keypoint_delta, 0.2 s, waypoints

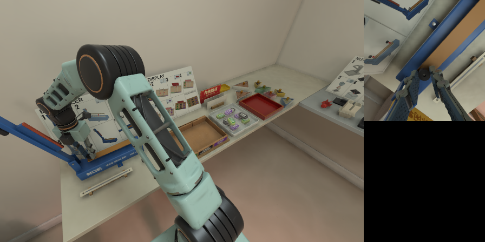R -423 565 393, -3 100 -1, 100 2 -2, 25. Base. Camera 673, 0 68 74, 100 0 0

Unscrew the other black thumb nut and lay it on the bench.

R500500501527500488473499509 B500500500
